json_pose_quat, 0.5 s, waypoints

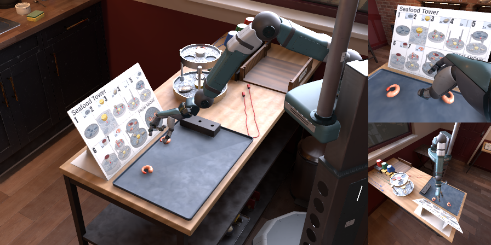R 295 649 941, -25 53 -81, 85 52 7, 34, tips 15 13 124, 15 81 126, 6 43 74. Base. Camera -990 1106 2016, 73 -33 -60, -41 -91 -1
{"arm": {"position": [0.295, 0.649, 0.941], "rotation": [0.251, -0.456, -0.834, -0.182], "gripper": 0.034, "thumb": [0.015, 0.013, 0.124], "index": [0.015, 0.081, 0.126], "middle": [0.006, 0.043, 0.074]}, "base": [0.000, 0.000, 0.000]}

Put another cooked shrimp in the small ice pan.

{"arm": {"position": [0.222, 0.717, 0.908], "rotation": [0.331, -0.455, -0.805, -0.188]}}
